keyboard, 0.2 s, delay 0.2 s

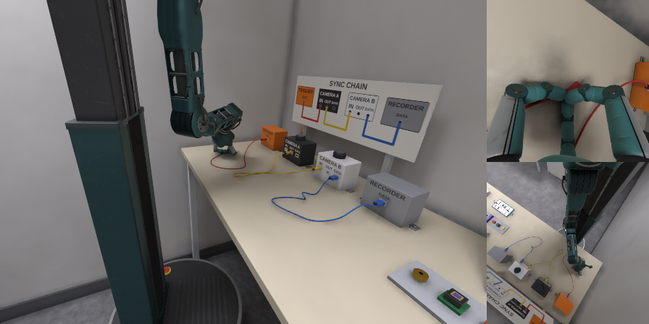R -52 369 1006, 22 81 55, 95 -30 5, 3, tips 0 -12 137, 4 3 133, -10 6 136. Base. Camera 377, 2 38 92, 100 -4 0

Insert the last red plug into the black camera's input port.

> r9 x3 index 1 0 1 middle -1 1 1
